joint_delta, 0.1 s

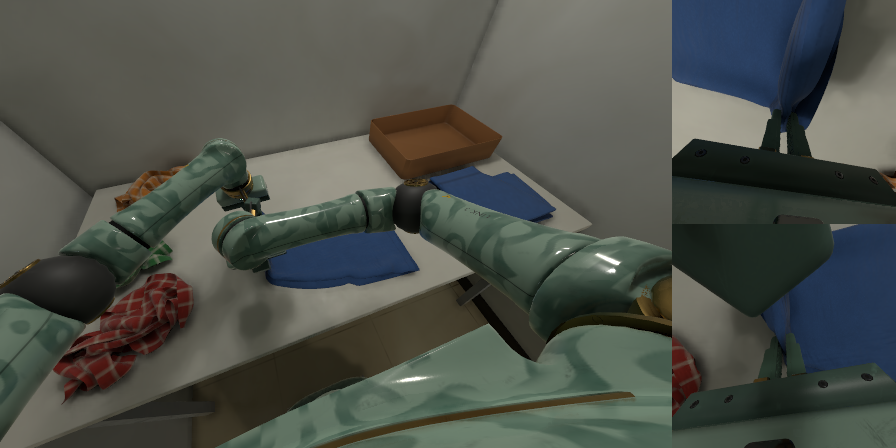R joints 71 7 -87 97 73 -111 123, 469 44 72, 44 3 -90, 2 -100 -2, 8. L joints 73 7 -69 61 83 -100 -101, 612 43 77, 21 -5 -98, 2 100 -5, 10. Torso joints 319. Base. Head -20 52. Camera 145 -26 548, 58 -21 -78, -34 -94 0

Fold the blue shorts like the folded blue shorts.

R515551516568519486507500 L516479505502506493516496 B500500500
